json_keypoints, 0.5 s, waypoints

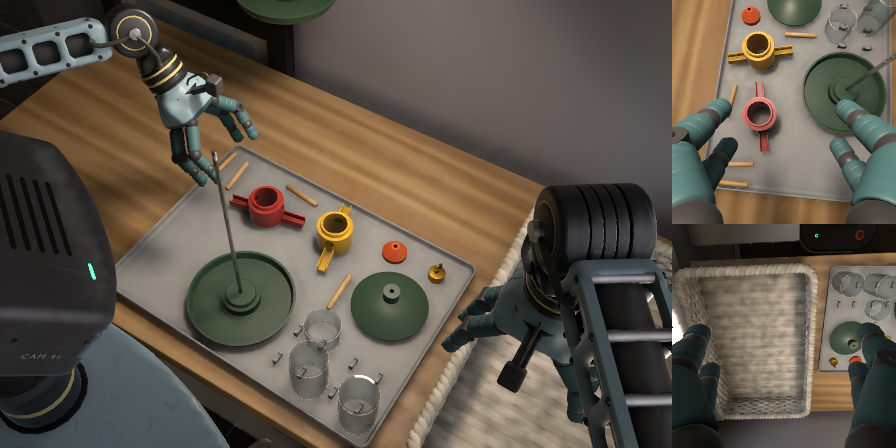R 339 -306 349, 0 0 -100, 0 100 0, 112, tips 19 -66 131, 19 66 131, -19 66 131, -19 -66 131. L 496 203 188, 5 -57 -82, -100 -9 1, 81, tips 19 48 131, 19 -49 132, -19 -49 132, -19 49 131. Base. Camera -5 -303 970, 50 31 -81, 54 -84 1
{"right": {"points": [338.8, -306.4, 468.7, 338.6, -372.3, 348.7, 338.6, -240.6, 348.6], "thumb": [18.6, -65.8, 131.2], "index": [18.6, 65.7, 131.2], "middle": [-18.6, 65.7, 131.2], "ring": [-18.6, -65.7, 131.2]}, "left": {"points": [490.1, 271.6, 286.8, 445.3, 198.5, 188.7, 546.3, 207.7, 188.2], "thumb": [18.6, 48.3, 131.4], "index": [18.6, -49.3, 131.5], "middle": [-18.6, -49.3, 131.5], "ring": [-18.6, 49.3, 131.5]}, "base": [0.0, 0.0, 0.000]}

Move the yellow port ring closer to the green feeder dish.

{"right": {"points": [338.4, -307.4, 468.4, 338.2, -373.0, 348.3, 338.1, -241.3, 348.5]}, "left": {"points": [561.8, 103.2, 246.3, 507.9, 85.5, 131.5, 591.3, 54.4, 131.7], "thumb": [18.6, 43.2, 130.9], "index": [18.6, -43.4, 130.6], "middle": [-18.6, -43.4, 130.6], "ring": [-18.6, 43.4, 130.6]}, "base": [0.0, 0.1, 0.000]}
